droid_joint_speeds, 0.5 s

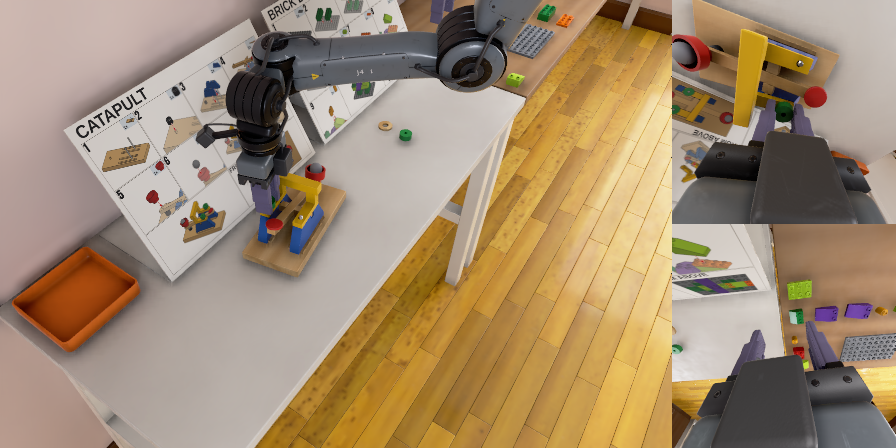R joints -9 -1 7 104 -3 -95 -4, 380 -282 138, 0 0 -100, 0 -100 0, 60. L joints 15 -2 26 74 72 -81 97, 405 434 99, 0 0 -100, -23 97 0, 25. Torso joints 563. Base. Camera -33 975 782, 33 -59 -73, -87 -49 1

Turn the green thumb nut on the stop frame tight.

[0.00, 0.00, 0.00, 0.00, 0.00, 0.00, 0.00, 0.36, -0.21, 0.08, -0.15, 0.16, -0.62, -0.17, -0.80, 0.78, 0.000, 0.000, 0.000, 0.000]
